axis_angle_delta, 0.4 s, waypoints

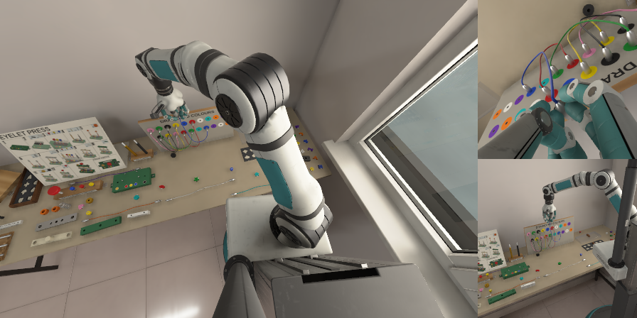R 543 411 300, 10 2 -99, 98 18 11, 24, tips 0 28 100, 15 -5 146, 11 12 146, -11 13 146, -15 -5 147. Base. Camera 7 184 837, 48 -4 -88, -8 -100 0

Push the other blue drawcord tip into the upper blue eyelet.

position: 1.4 0.2 -0.4; rotation: 0.05 0.95 0.31 1.6; gripper: 0.9; thumb: 0.0 0.0 0.0; index: 0.0 -0.1 0.1; middle: -1.3 -0.1 -0.5; ring: 1.3 -0.1 -0.5; little: 0.0 0.0 0.0
base: 0.0 0.0 0.0
